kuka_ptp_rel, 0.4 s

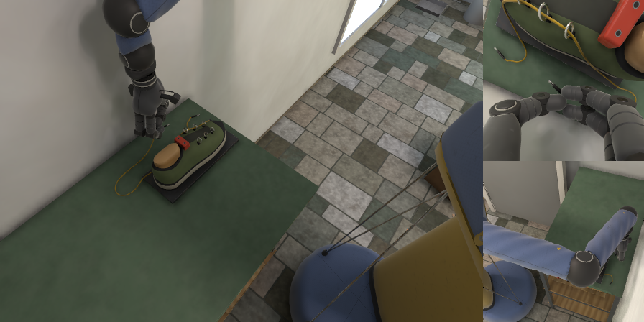R joints 93 42 -116 90 -66 2 60, 818 -334 87, 1 1 -100, 22 98 1, 0, tips 0 -7 158, 15 6 160, -15 10 159. Torso joints 823. Base. Camera 585 218 792, -2 -54 -84, -100 -4 5

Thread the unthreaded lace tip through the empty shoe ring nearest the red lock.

PTP_REL {A1 2.87, A2 4.94, A3 1.28, A4 10.68, A5 -1.59, A6 -2.82, A7 10.85}
